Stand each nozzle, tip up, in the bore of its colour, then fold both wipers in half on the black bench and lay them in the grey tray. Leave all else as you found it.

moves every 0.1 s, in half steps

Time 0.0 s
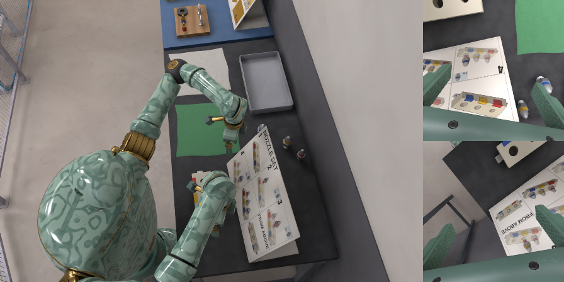C560 R500766340501600500526500597110e463721279 L512790420500600501525500597110e463749470

hold
E491501
E470502
E438504
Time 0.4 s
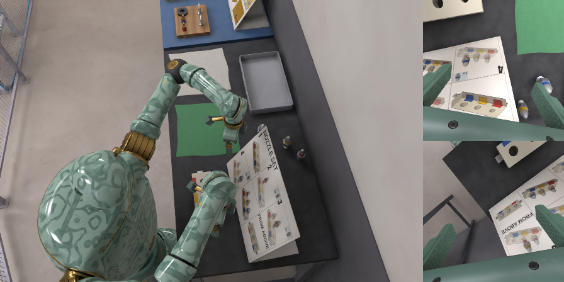C560 R500766340501600500526500597110e463721279 L512790420500600500525500597110e463749470

E404506
E375508
E356509
E349510
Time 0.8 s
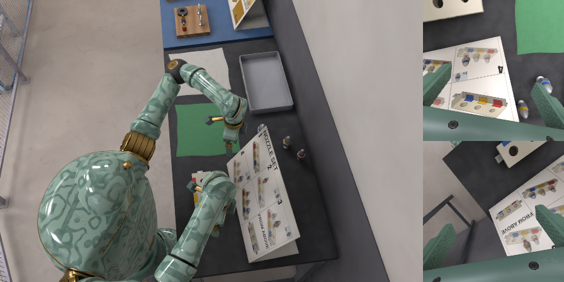C560 R500766341501600500526500597110e463721279 L512790420500600500525500597110e463749470

E354509
E372508
E400506
E436504
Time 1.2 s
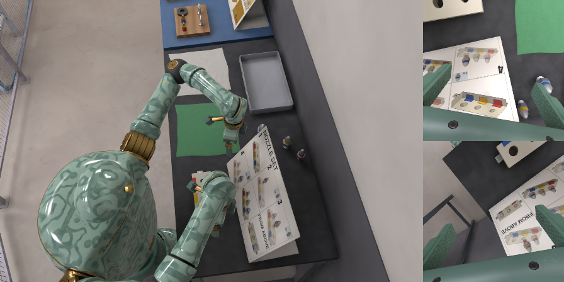C560 R500766340501600500526500597110e463721279 L512790420500600500525500597110e463749470

hold
hold
hold
hold
hold
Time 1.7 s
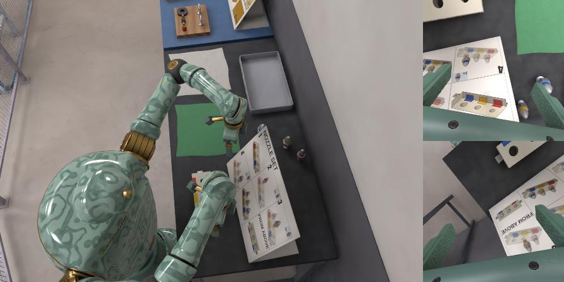C560 R500766340501600500526500597110e463721279 L512790420500600500525500597110e463749470

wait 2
B499502499
B498505498
L498500501 B496509497
R499498502 L499500502 B494513496
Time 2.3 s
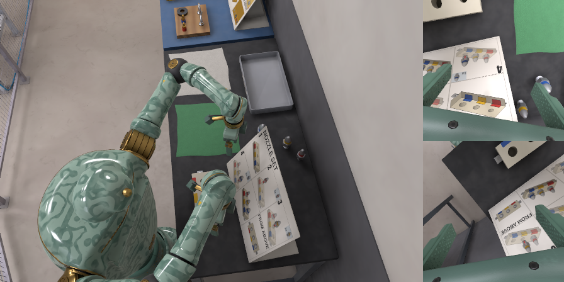C560 R499766342501600500526500597110e462721280 L512790421500600501526499597110e464749472

B491518494
B490522492
B488525491
B487528490
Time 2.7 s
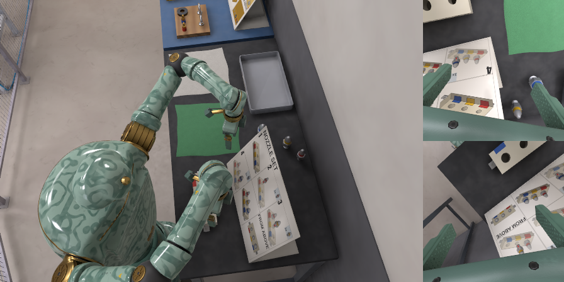C560 R497766349501600500528500596110e459721289 L512790428500600501528500596110e464749480

B485532488
B484535487
R499500503 B483537487
B483539487
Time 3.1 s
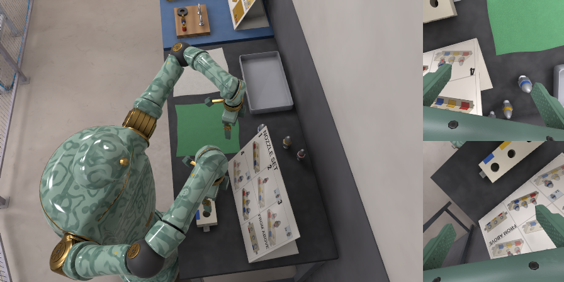C560 R495766359501600500531500595110e454721302 L512790438500600501531500595110e467749493

B482541486
B481542485
B480543484
B480543484
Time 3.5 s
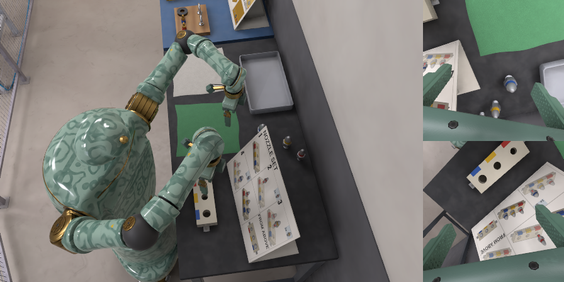C560 R492766376501600500536500593110e449721318 L513790453500600501535500594110e470749509

B481543485
B481542485
B481541486
B482540486
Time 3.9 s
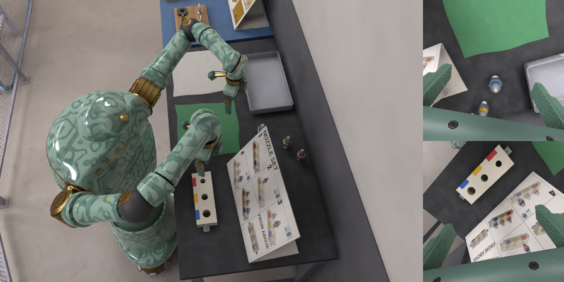C560 R491766391501600500540500592110e445721335 L515790467500600501539500592110e474749525

B483538487
B484535487
B485532488
B486529489
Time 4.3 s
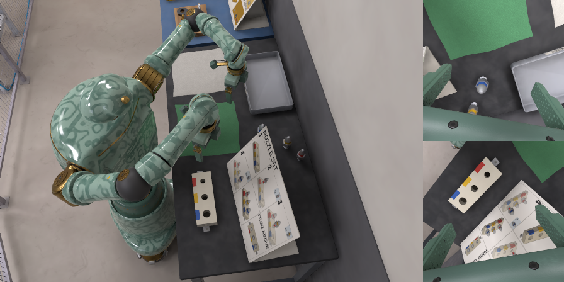C560 R489766404501600500543500590110e442721350 L517790479500600500543500590110e478749538

B488526491
B490523493
B492519494
B493514495
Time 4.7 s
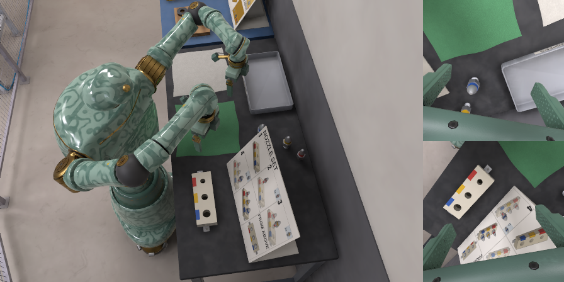C560 R489766412501600500545500589110e440721359 L518790487500600500545500589110e480749547

B495510496
B497506498
hold
hold
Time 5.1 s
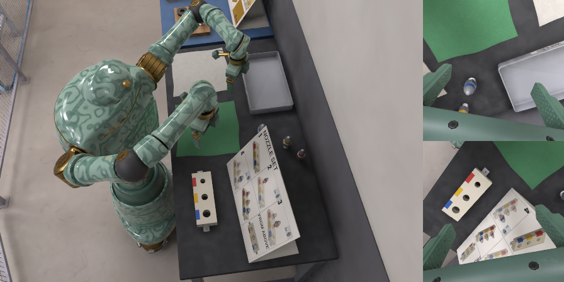C560 R489766415501600500546500589110e440721362 L518790490500600500545500589110e481749549

hold
hold
hold
hold
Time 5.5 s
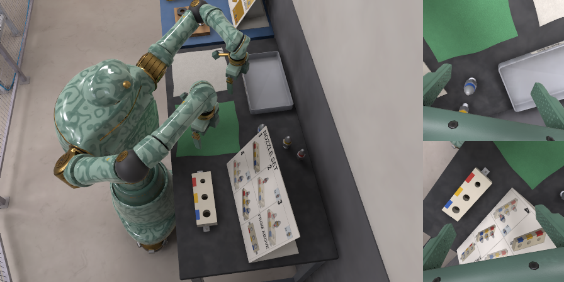C560 R489766415501600500546500589110e440721362 L518790489500600500545500589110e481749549

hold
R492504484500502500500 L508510489499496498460
R482512465500506500500 L520524478498492496460e518504486
R470520439500510500500 L536540461498486492473e527506479
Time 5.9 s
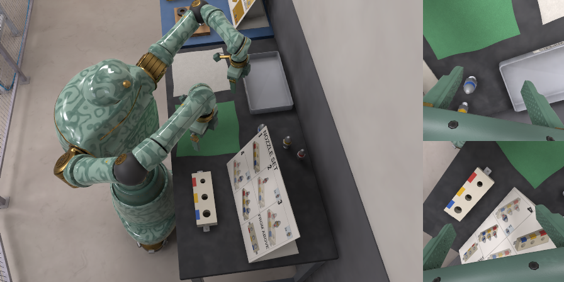C560 R487767411501600500547500588110e438721358 L520792487501600500543500590070e483749548

R460526419500512500500 L548554448497482490500e535500468
R454532407500512500500 L555564442495478487500
R452532403500514500500 L559566440495476487500
R452532403499514503500 L559568440495476487500
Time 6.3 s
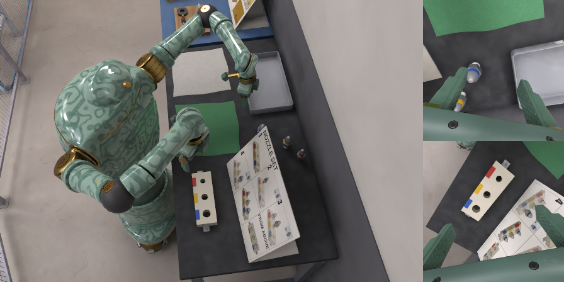C560 R479773393502600500555499583110e430725339 L531805476508600499529498596069e491748540

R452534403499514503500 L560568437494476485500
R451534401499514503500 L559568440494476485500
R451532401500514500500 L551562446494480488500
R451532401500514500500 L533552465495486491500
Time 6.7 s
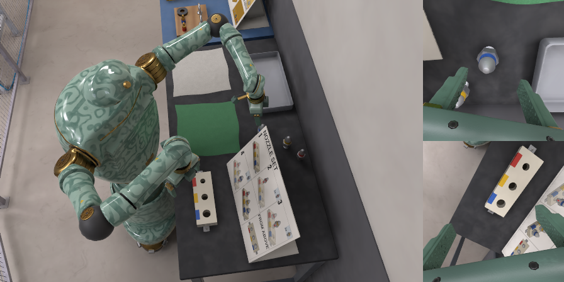C560 R469780373501600500563499577110e416730323 L543819464517599499513499599069e500749527

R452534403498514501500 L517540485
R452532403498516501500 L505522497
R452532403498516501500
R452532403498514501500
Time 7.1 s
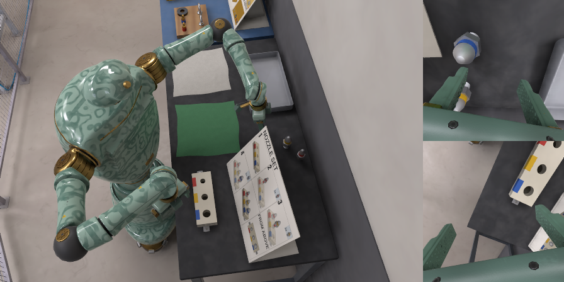C560 R459788353501600500571499570110e398737312 L545825462519598498510500600069e502751525

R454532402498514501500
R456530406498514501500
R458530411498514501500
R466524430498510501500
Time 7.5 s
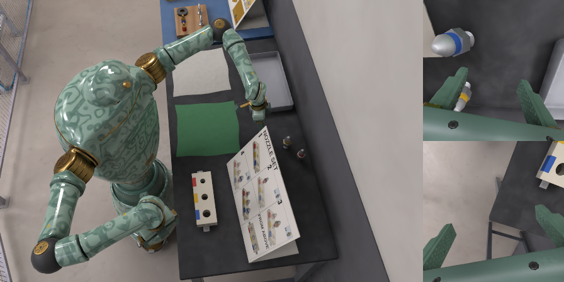C560 R450794333501600500578499563110e382744307 L545825462519598498510500600069e502751525

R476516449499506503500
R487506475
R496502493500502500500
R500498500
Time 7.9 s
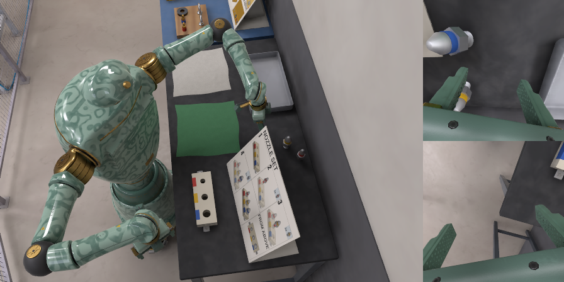C560 R447797326500600500580500560110e377747306 L545825462519598498510500600069e502751525

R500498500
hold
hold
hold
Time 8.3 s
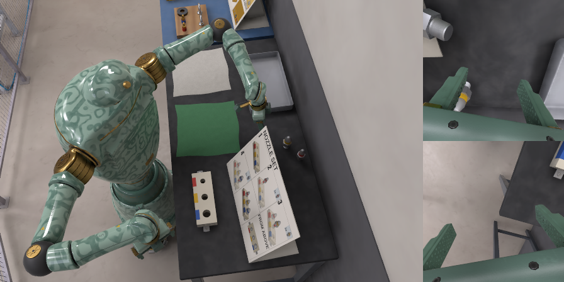C560 R447797326501600500580499560110e377747306 L545825462519598498510500600069e502751525

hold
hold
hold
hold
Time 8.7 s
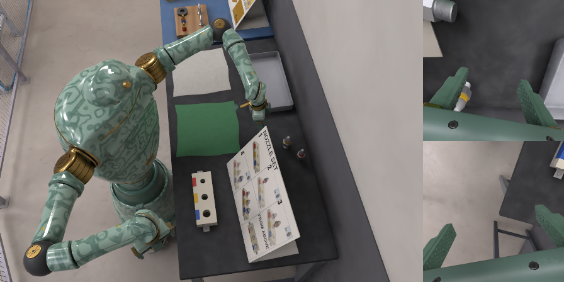C560 R447797326501600500580499560110e377747306 L545825462519598498510500600069e502751525

hold
hold
L498500496499506498497
L494502492498514496497
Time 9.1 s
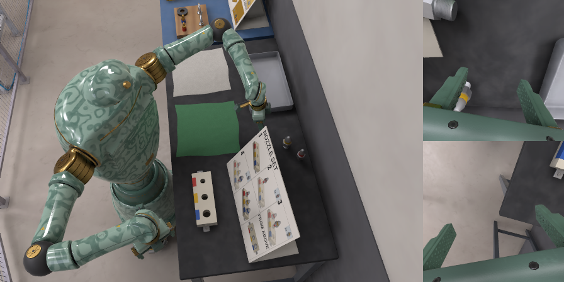C560 R447797326501600500580499560110e377747306 L545825462520598498511500599067e502751525

L491504487495522496500
L489504483494530497500
L488504481493536495500
L486504482492538493500e495508512
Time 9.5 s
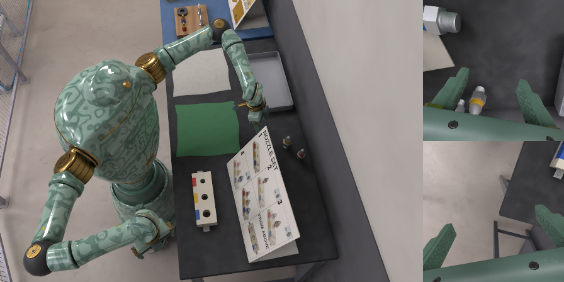C560 R447797326501600500580499560110e377747306 L543826458521597490531503595066e501754527

L485504481492538493500
L485504481493536495500
L487504480493538495500
L488504481493538495500
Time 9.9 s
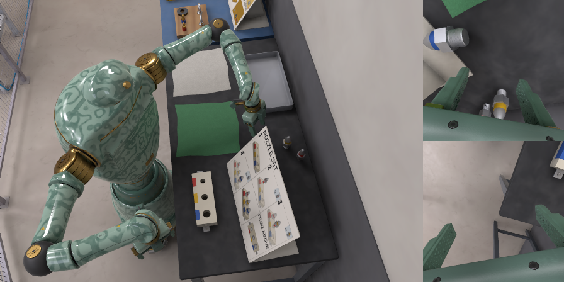C560 R447797326501600500580499560110e377747306 L541827454521595479556506583066e500756529

L486502482492538493500
L485504483492538493500
L486504482493536495500
L486504482493536495500
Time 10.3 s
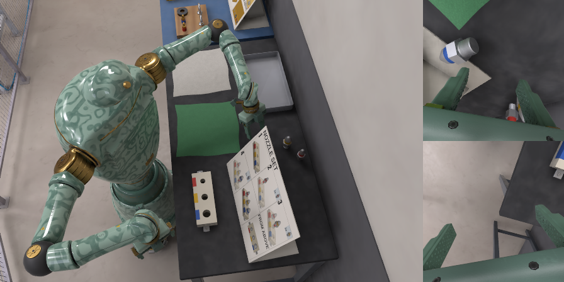C560 R447797326501600500580499560110e377747306 L538828451518593468577507564066e499759531

L486502482492538493500
L484504481493538495500
L485504481493538495500
L486504482493538495500
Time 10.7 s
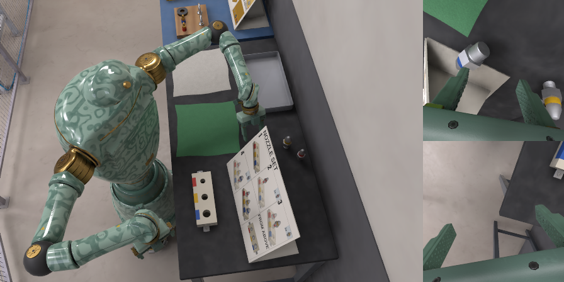C560 R447797326501600500580499560110e377747306 L535829447511591460591506540066e499761532

L485502483492536493500
L483502484492536493500e500504500
L482504482493538495500
L484504481493538495500
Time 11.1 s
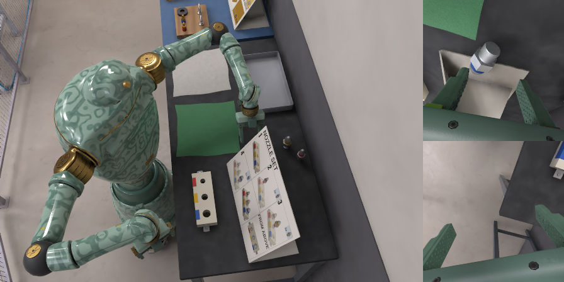C560 R447797326501600500580499560110e377746306 L532830443503588453599504514066e500763531

L484504481493536495500
L485504483493534495500
L487502489494528497500
L491502491495518496500
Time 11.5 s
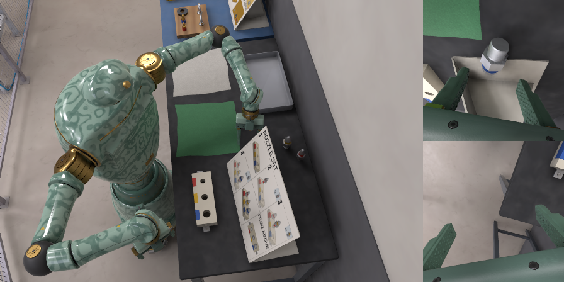C560 R447797326501600500580499560110e377747306 L529831439494586449599501489066e501765530

L495500496498508496500
L497500499500504500500
hold
hold
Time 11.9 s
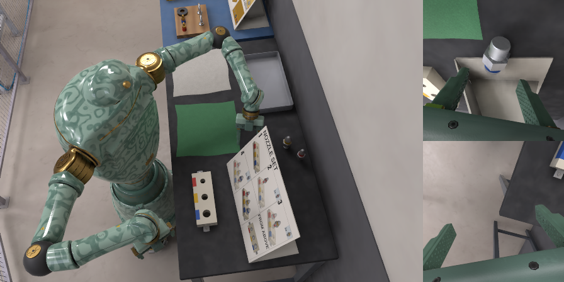C560 R447797326501600500580499560110e377747306 L528831439492585449599500485066e501766529

L498510496
L498524492
L499538489
L498546488
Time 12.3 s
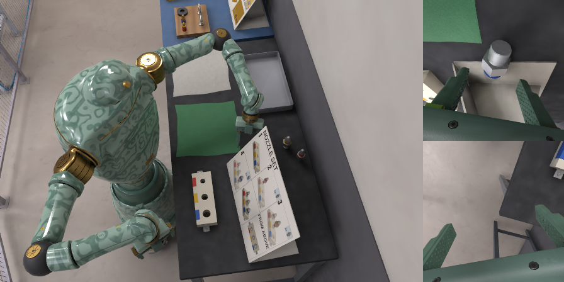C560 R447797326501600500580499560110e377747306 L528836437492585449599500485066e502767527

L498544488
L499538489e508510485
L498530492497500499500e505510488
L499524494e505508488
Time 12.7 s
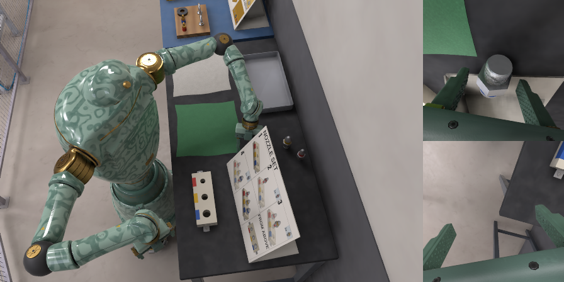C560 R447797326501600500580499560110e377747306 L528844435492585448599500485066e504771524

L498514496500500500500e502508495
Le501502497
hold
L500498500500500500460
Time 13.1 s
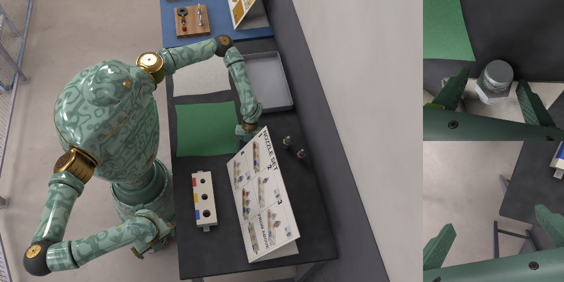C560 R447797326501600500580499560110e377746306 L528846435492585448599500485066e504771523

L500498500500500500460
L500498500500500500460
hold
hold
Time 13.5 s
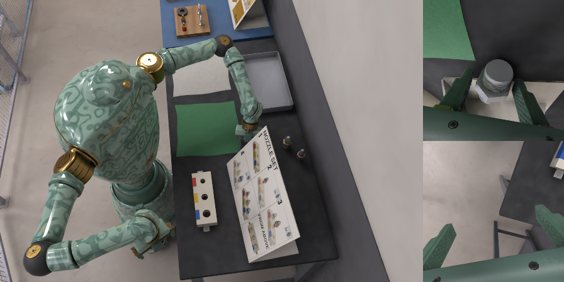C560 R447797326501600500580499560110e377747306 L528846434492585448599500485044e504771523

L498500501500500500460
L498500501500500500490
L498500501500500500490
L498500501500500500490
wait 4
L501490515500502500500
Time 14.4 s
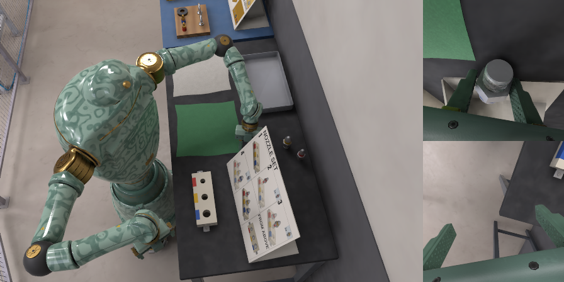C560 R447797326501600500580499560110e377746306 L528846434492585448599500485044e504771523

L505478531500504500500
L512468545499512498500
L513468552499524498500
L515478546500532500500
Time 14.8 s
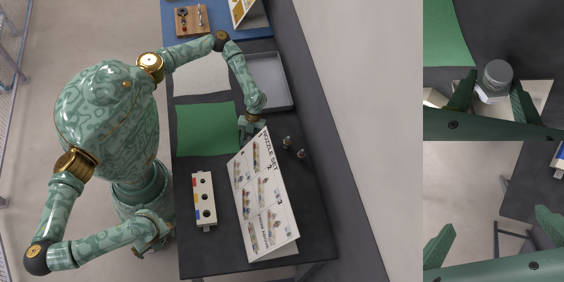C560 R447797326501600500580499560110e377747306 L530841444486585450596500473044e501770529

L514490536500536500500
L512496528500538500500
L511496526497538499500
L512496528499536498500
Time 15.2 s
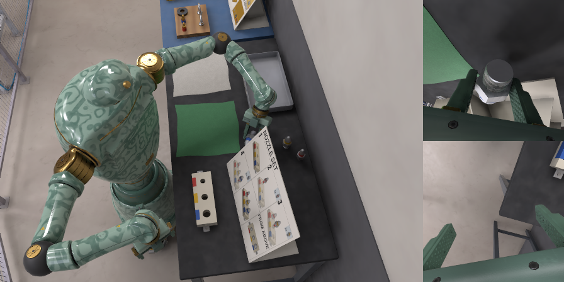C560 R447797326501600500580499560110e377747306 L533841451473585455585500448044e502771527

L513496529499536498500
L513498529500538500500e512498476
L513498529500538500500
L513496529502538499500
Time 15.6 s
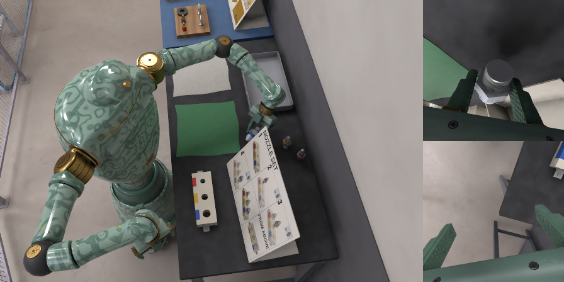C560 R447797326501600500580499560110e377747306 L535841457461585464568500427044e504772522

L513498529499536498500
L513498529499534498500
L511500526500530500500
L507506519502522499500
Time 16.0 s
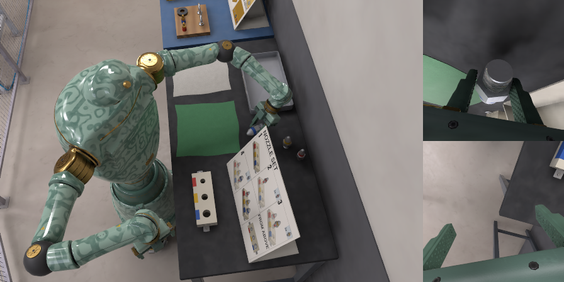C560 R447797326501600500580499560110e377747306 L538841463454585474549500413044e506773517

L504516512502514499500
L501522506500508500500
L499526503500502500522
L500516500
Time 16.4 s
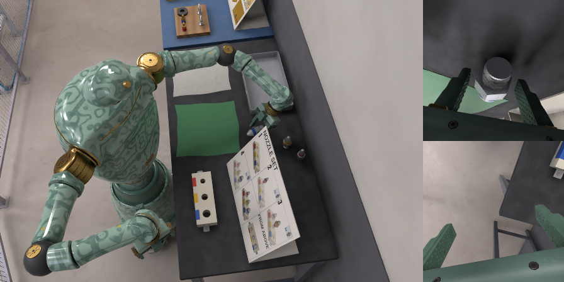C560 R447797326501600500580499560110e377747306 L538846464453585477545500410067e507775514

hold
hold
hold
L498500501502500495500
L500498500505500488500
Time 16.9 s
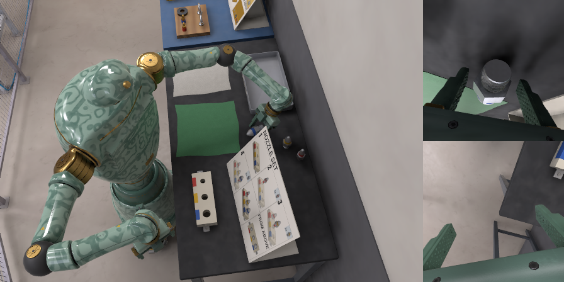C560 R447797326501600500580499560110e377747306 L538846464454586477545500411066e507776515

L501498502510500481500
L499498503514500475500e494476523
L499498503514500470500
L501496502515500468500
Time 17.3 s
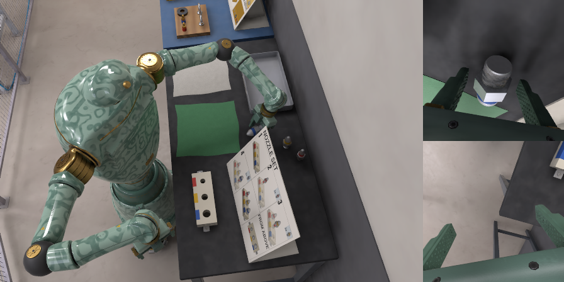C560 R447797326501600500580499560110e377747306 L539846464470594485544500410066e506772519

L501496502516500467500
L501496502516500467500
L499498503516500469500
L499498503516500469500
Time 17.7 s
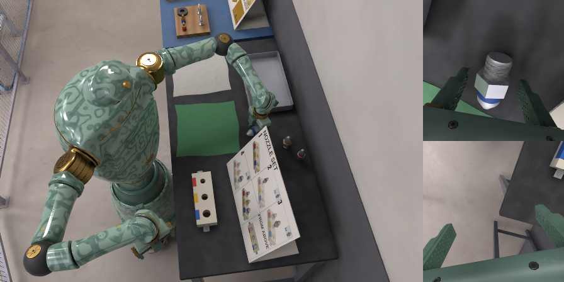C560 R447797326501600500580499560110e377747306 L539846464493600497544500410066e504769523

L500498500516500467500
L501498502516500467500
L501498502516500467500
L501498502516498469500
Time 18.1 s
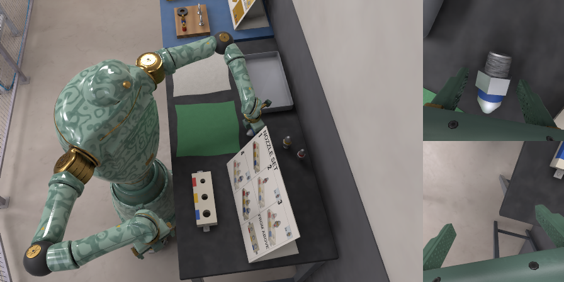C560 R447797326501600500580499560110e377747306 L539845464517598508544500410066e504767523

L500498500516500469500
L500500500516500467500e510494477
L499500503516500467500
L499498503516500467500
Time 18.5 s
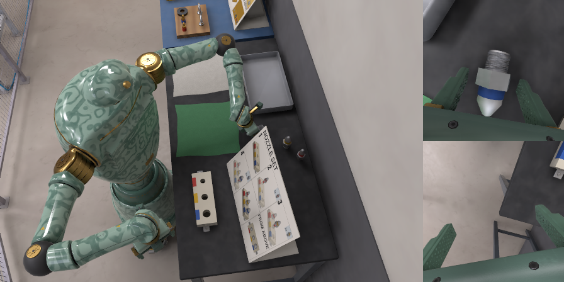C560 R447797326501600500580499560110e377747306 L540845464539590519544500410066e506766519

L499498503517498468500
L500498500517498468500
L500498500516500469500
L500498500514500470500
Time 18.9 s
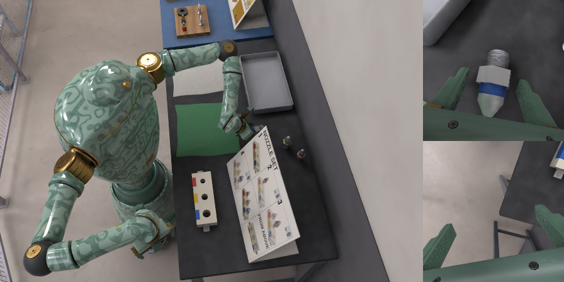C560 R447797326501600500580499560110e377747306 L540845464556578528545500411066e509768511

L498498501510500477500
L498498501508500485500
hold
hold
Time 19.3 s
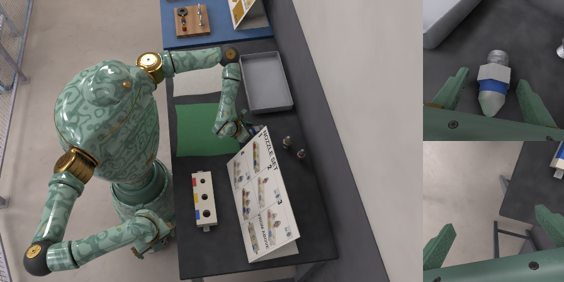C560 R447797326501600500580499560110e377747306 L540844464567566533544500410066e510769507

hold
L501502502
L504502503502500499460
L504502503502500499460
L500500500500500500460
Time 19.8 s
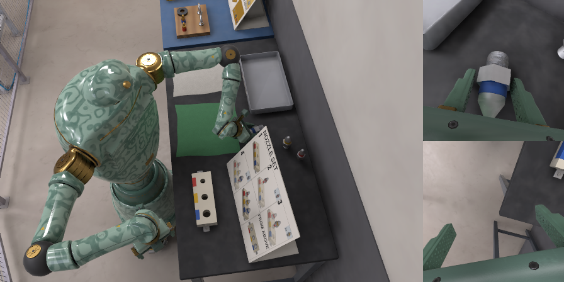C560 R447797326501600500580499560110e377747306 L540845464567566534544500410044e510770506

L498500501500500500490
L498500501500500500490
L498500501500500500490
hold
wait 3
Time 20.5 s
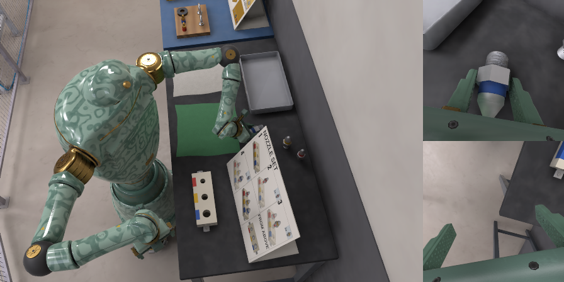C560 R447797326501600500580499560110e377747306 L540845464568565534544500410044e510770507

L500480500
L496460502
L488434504496500502500
L470430507492498506500
